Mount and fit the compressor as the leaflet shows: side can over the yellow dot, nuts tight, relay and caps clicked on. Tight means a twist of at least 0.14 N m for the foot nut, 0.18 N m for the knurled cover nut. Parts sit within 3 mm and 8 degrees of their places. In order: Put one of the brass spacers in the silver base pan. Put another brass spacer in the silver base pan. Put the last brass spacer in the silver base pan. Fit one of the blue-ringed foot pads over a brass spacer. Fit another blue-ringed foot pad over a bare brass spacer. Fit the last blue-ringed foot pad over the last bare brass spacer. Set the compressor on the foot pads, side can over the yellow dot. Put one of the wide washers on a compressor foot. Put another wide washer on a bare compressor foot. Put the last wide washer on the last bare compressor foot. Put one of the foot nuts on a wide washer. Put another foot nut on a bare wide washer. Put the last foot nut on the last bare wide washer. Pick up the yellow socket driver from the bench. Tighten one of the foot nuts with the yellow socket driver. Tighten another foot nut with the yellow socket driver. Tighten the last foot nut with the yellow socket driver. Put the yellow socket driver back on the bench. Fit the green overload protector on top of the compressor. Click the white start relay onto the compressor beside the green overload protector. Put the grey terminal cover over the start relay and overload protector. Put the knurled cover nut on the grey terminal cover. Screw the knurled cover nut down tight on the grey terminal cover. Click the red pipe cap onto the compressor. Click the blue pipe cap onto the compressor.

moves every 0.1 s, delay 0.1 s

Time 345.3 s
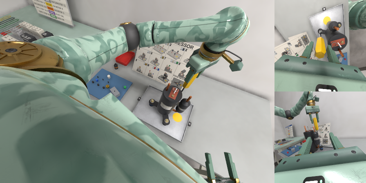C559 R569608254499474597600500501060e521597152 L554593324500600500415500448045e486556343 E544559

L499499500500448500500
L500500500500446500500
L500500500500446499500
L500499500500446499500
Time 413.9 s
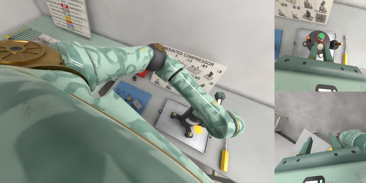C559 R640606200509594467404500473055e605545153 L574623297530584545583500444019e509562324 E544559

hold
L499505500
L499503500
L499500500
L499497499
hold
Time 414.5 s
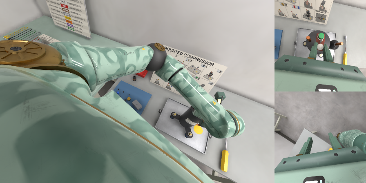C559 R640606200509594467404500473055e605545153 L573623297530585544583500444019e508562324 E544559

hold
hold
L499497499500500500511
hold
hold
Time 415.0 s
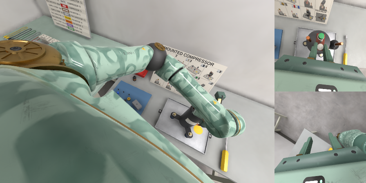C559 R640606200509594467404500473055e605545153 L573623297529585544583500444019e508562324 E544559

hold
L500493501
L500482501
L499472500e501488505
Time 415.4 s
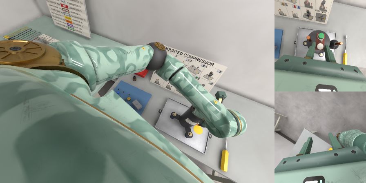C559 R640606200509594467404500473055e605545153 L573622296529585544583500444030e508561324 E544559

L498469499
L490476503498503502540
L475490508494507504540
L462507514491510507540
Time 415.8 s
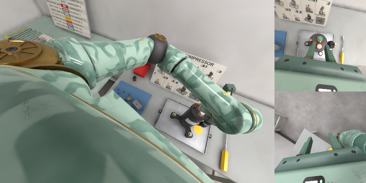C559 R640607200509594467404500473055e605545153 L572611297529586542582500443042e508556328 E544559

L457521517490512508514
L457530518491512508500
L458533519493511507500
L460533520495509504500
